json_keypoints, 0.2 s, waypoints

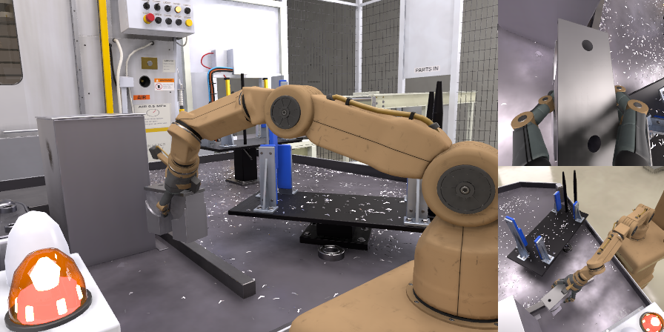R 606 131 154, 66 -14 -74, 24 -89 38, 54, tips 0 -38 122, 10 33 123, -10 29 123. Camera -132 438 365, 81 -56 -17, -57 -82 -4
{"arm": {"points": [527.0, 147.9, 242.7, 597.4, 164.3, 139.9, 615.2, 98.1, 168.4], "thumb": [0.0, -37.6, 121.6], "index": [9.7, 33.3, 123.2], "middle": [-9.7, 28.6, 122.9]}}

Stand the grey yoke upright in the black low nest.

{"arm": {"points": [507.5, 119.3, 280.9, 579.4, 129.9, 181.0, 594.3, 77.4, 203.6], "thumb": [0.0, -5.1, 113.3], "index": [9.7, 8.2, 117.0], "middle": [-9.7, 3.4, 115.0]}}
